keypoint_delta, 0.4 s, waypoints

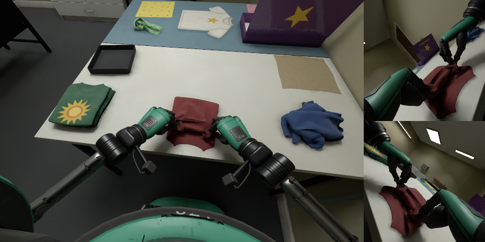R 102 467 259, -26 84 48, -40 -54 74, 0, tips 14 37 125, 21 51 126, 4 54 126, -13 47 122, -28 48 110. L -38 466 283, 36 84 41, -56 55 -62, 0, tips 15 -40 125, 21 -51 126, 4 -50 126, -12 -48 122, -28 -49 110. Base. Head 6 51. Camera 1296, -1 84 54, 100 1 0

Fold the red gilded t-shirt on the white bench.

R500501506498497504502501498t505536483i498480491m501489494r500500500l500500500 L501500506501500501501500501t504466483i497519492m500510495r500500500l500500500 B493500500
